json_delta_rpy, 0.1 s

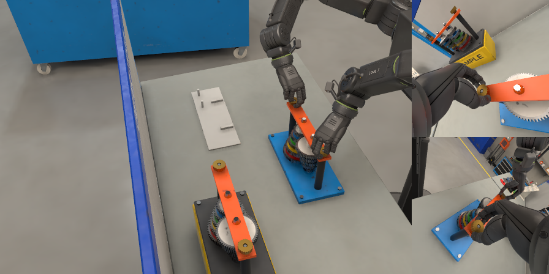R 431 -113 172, 0 -1 -100, -24 97 -1, 23, tips 12 23 104, 20 59 105, 5 58 105, -8 34 54, -18 33 49. L 432 110 174, -1 0 -100, -87 -49 1, 23, tips 15 -21 104, 19 -56 105, 5 -57 105, -9 -34 54, -18 -33 49. Base. Camera 847 862 1047, -10 -71 -70, -97 21 -8

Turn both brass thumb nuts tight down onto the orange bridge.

{"right": {"position": {"x": 0.8, "y": 0.5, "z": 0.4}, "rotation": {"roll": 0.0, "pitch": 0.1, "yaw": -9.6}, "grip": 0.09, "ring": {"ring_x": 0.0, "ring_y": 0.0, "ring_z": -1.0}}, "left": {"rotation": {"roll": -0.2, "pitch": 0.0, "yaw": -11.2}, "grip": 0.09, "index": {"index_x": -0.1, "index_y": 0.9, "index_z": -0.2}}}
